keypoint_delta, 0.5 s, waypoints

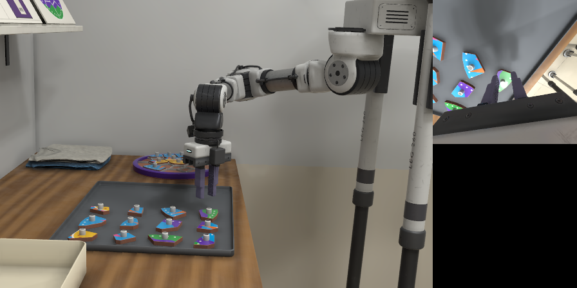R -9 387 1313, 0 100 1, 75 0 66, 26. Base. Camera 1184, 1 20 98, 100 -4 0

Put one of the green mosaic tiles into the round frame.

R507509473504500498502500500 B500500500
